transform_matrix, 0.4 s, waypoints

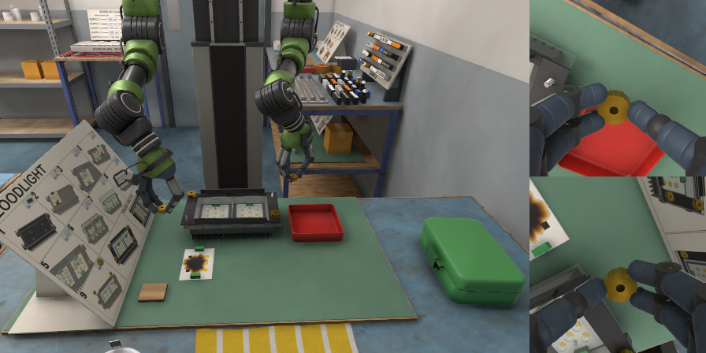R 503 -138 876, 0 -1 -100, -37 -93 1, 15, tips 0 -17 144, 12 16 146, -12 15 146. L 359 195 877, 2 -1 -100, -38 92 -2, 15, tips 0 16 145, 12 -16 147, -12 -16 147. Base. Camera 1183 70 1347, -87 4 -50, 5 100 1
right matrix: 0.931 -0.366 0.000 0.503 -0.366 -0.931 -0.008 -0.138 0.003 0.007 -1.000 0.876; gripper: 0.015; thumb: 0.000 -0.017 0.144; index: 0.012 0.016 0.146; middle: -0.012 0.015 0.146
left matrix: -0.924 -0.383 0.020 0.359 -0.383 0.924 -0.011 0.195 -0.014 -0.018 -1.000 0.877; gripper: 0.015; thumb: 0.000 0.016 0.145; index: 0.012 -0.016 0.147; middle: -0.012 -0.016 0.147
base: 0.000 0.000 0.000

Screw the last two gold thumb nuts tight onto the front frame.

right matrix: 0.834 0.552 0.008 0.503 0.552 -0.834 -0.010 -0.129 0.001 0.012 -1.000 0.878; gripper: 0.000; thumb: 0.000 -0.004 0.139; index: 0.012 0.005 0.142; middle: -0.012 0.005 0.142
left matrix: -0.256 -0.959 0.124 0.366 -0.967 0.256 -0.023 0.180 -0.010 -0.125 -0.992 0.879; gripper: 0.000; thumb: 0.000 0.002 0.139; index: 0.012 -0.003 0.142; middle: -0.012 -0.003 0.142
